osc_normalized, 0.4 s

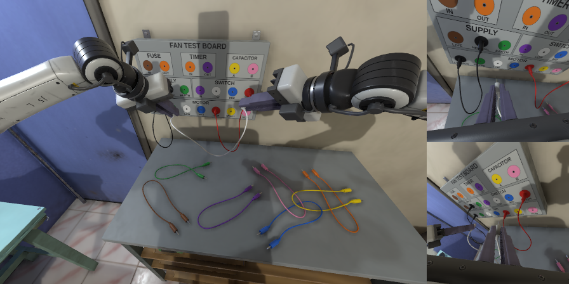R 550 -91 307, 69 55 -46, 17 -75 -64, 11. L 616 134 246, 63 -25 -73, -2 -95 31, 10. Base. Head 0 40. Camera 155 0 504, 77 0 -64, 0 -100 0

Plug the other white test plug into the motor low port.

[0.031, -0.244, -0.336, 0.087, 0.124, -0.297, 1.00, 0.272, -0.074, -0.170, 0.059, -0.123, -0.086, 0.99, 0.000, 0.000, 0.000, 0.000, 0.000]
